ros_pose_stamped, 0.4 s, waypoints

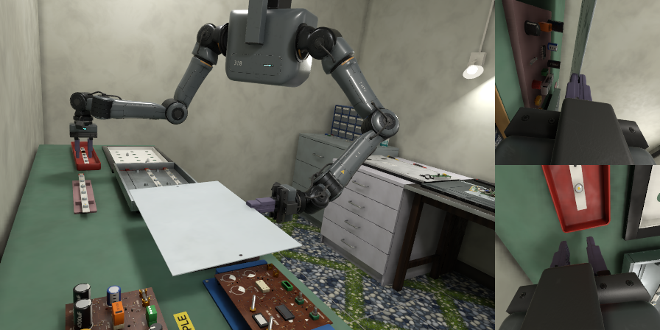R 440 -528 72, 0 0 -100, -87 49 0, 32. L 481 276 103, 87 -50 0, 0 0 100, 1. Base. Camera 1191 663 414, -84 -49 -24, -52 84 11
right_pose: {position: {x: 0.4400, y: -0.5284, z: 0.0716}, orientation: {x: 0.506, y: -0.862, z: 0.000, w: 0.000}}
right_gripper: {position: 0.0323}
left_pose: {position: {x: 0.4812, y: 0.2762, z: 0.1027}, orientation: {x: 0.614, y: 0.353, z: 0.354, w: 0.611}}
left_gripper: {position: 0.0014}
base: {forward: 0.0000, left: 0.0000, turn_left: 0.000}

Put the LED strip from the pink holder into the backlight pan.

right_pose: {position: {x: 0.5195, y: -0.4070, z: 0.0705}, orientation: {x: 0.502, y: -0.865, z: 0.000, w: 0.000}}
left_pose: {position: {x: 0.4814, y: 0.2762, z: 0.1037}, orientation: {x: 0.610, y: 0.351, z: 0.357, w: 0.614}}
left_gripper: {position: 0.0000}
base: {forward: -0.0001, left: 0.0001, turn_left: 0.000}
